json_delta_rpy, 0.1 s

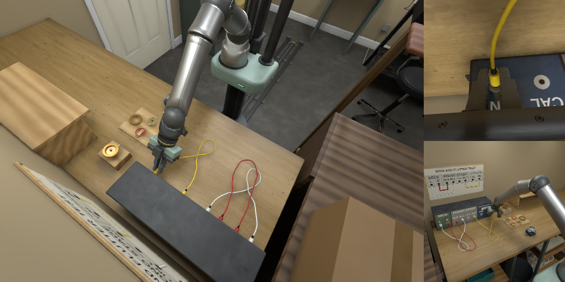R 753 93 59, 56 0 -83, 0 100 0, 12. Base. Camera 895 378 742, -45 -24 -86, -55 83 6

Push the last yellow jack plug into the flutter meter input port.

{"arm": {"position": {"x": 3.2, "y": 0.1, "z": -0.2}, "grip": 0.00}}
